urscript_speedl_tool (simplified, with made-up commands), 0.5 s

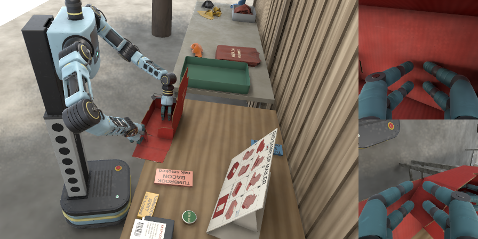R -150 941 1045, 14 76 64, 17 -65 74, 14, tips 19 -15 131, 19 15 131, -19 15 131, -19 -15 131. L -17 968 1231, -2 95 -31, 8 31 95, 14, tips 19 15 131, 19 -15 131, -19 -15 131, -19 16 131. Base. Camera 1770, 4 62 78, 100 -6 0

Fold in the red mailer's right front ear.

right: speedl(in_tool([-0.081, 0.100, 0.082, 0.14, 0.11, -0.14]), a=5)
right: rq_move(224)
right: set_thumb([0.000, 0.000, 0.000])
right: set_index([0.000, 0.000, 0.000])
right: set_middle([0.000, 0.000, 0.000])
right: set_ring([0.000, 0.000, 0.000])
left: speedl(in_tool([0.000, 0.000, 0.000, 0.00, 0.00, 0.00]), a=5)
left: rq_move(197)
left: set_thumb([0.000, 0.000, 0.000])
left: set_index([0.000, 0.000, 0.000])
left: set_middle([0.000, 0.000, 0.000])
left: set_ring([0.000, 0.000, 0.000])
set_base([0.000, 0.000, 0.000])
